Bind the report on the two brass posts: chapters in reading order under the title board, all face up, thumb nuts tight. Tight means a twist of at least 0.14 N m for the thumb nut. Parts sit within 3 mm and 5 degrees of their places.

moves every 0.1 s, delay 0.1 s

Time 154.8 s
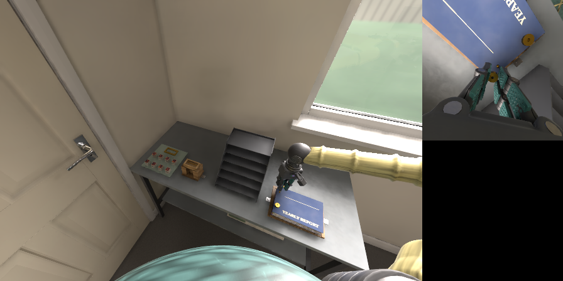C543 R590680365500600500400500494017e676579293 E489543

R495504489
R495506489
R496506492
R498505497
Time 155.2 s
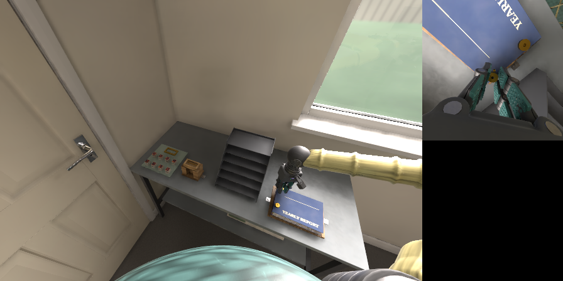C543 R588682361500600500400500494017e676579293 E489543

R499504500
R499503501
R499503500
R499503500
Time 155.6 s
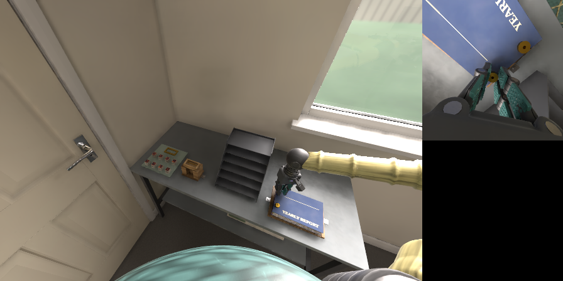C543 R588684361500600500400500494017e676579294 E489543

R499503500
R499502500
R500502500
hold
hold
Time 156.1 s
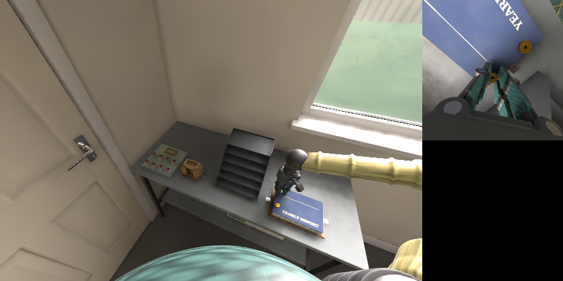C543 R588685361500600500400500494017e676579294 E489543

R499502500500521500500
R499502500500542500500
R499502500500549500500
R500502500500550500500
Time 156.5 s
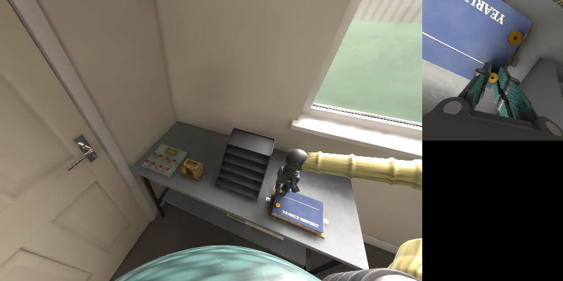C543 R588685361500600500409500541017e676579295 E489543

R500502500500551500500
R500502500500551500500
R500502500500550500500
R500502500500551500500e500503498
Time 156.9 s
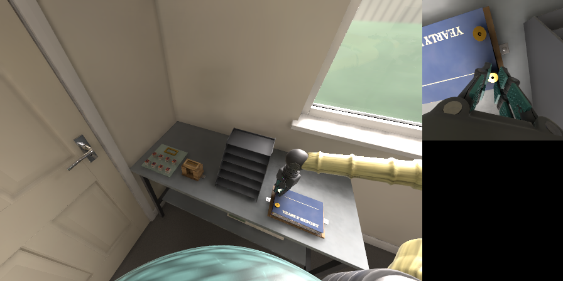C543 R588685361500600500453500588017e676579294 E489543

R500502500500551500500
R500502500500551500500
R500502500500551500500
R500502500500551500500
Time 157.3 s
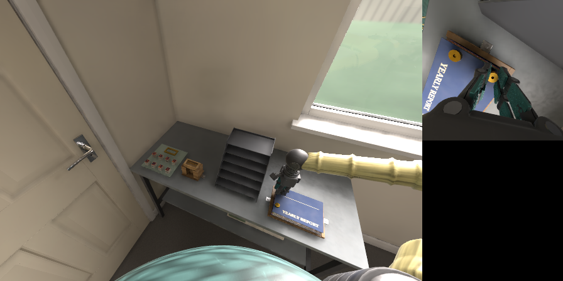C543 R588685361500600500536500593017e676580294 E489543

R500502500500550500500
R500502499500550500500
R500502499500551500500
R500502499500551500500
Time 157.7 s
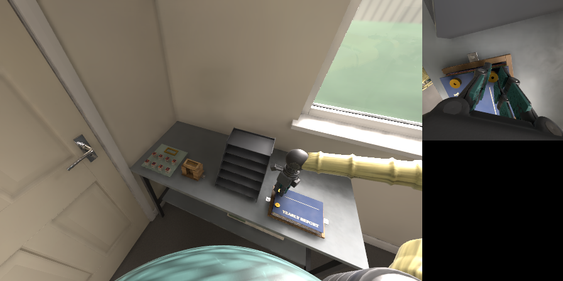C543 R588685361500600500590500544017e676579294 E489543

R500502499500551500500
R500502499500551500500
R500502499500551500500
R500502499500551500500
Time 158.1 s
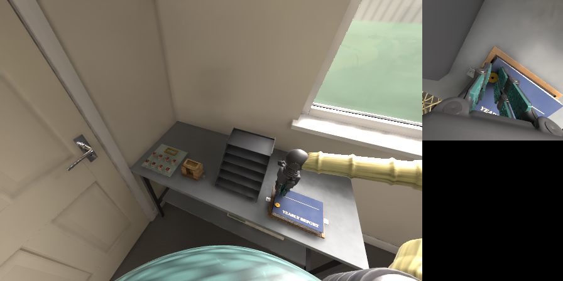C543 R588685361500600500595500470017e676579294 E489543

R500502499500550500500
R500502499500550500500
R500502499500551500500
R499502499500551500500
